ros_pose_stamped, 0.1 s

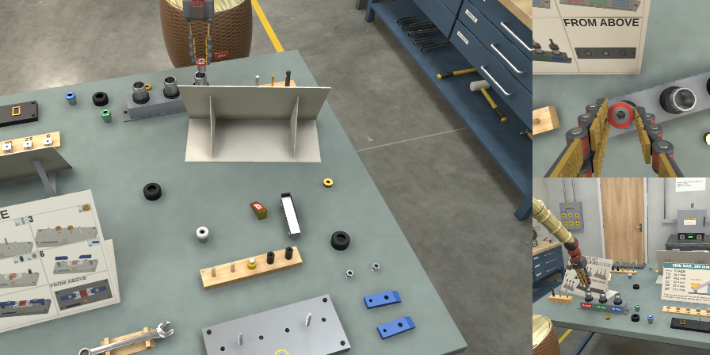R 512 -160 183, 31 -11 -94, -30 -95 1, 31. Base. Camera 1791 -471 1146, -59 26 -76, 36 93 4
pose: {position: {x: 0.5122, y: -0.1598, z: 0.1833}, orientation: {x: 0.975, y: -0.150, z: 0.164, w: 0.029}}
gripper: {position: 0.0310}
base: {forward: 0.0000, left: 0.0000, turn_left: 0.000}

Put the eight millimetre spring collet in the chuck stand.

pose: {position: {x: 0.5051, y: -0.1641, z: 0.1673}, orientation: {x: 0.974, y: -0.150, z: 0.165, w: 0.029}}
gripper: {position: 0.0208}
base: {forward: 0.0000, left: 0.0001, turn_left: 0.000}
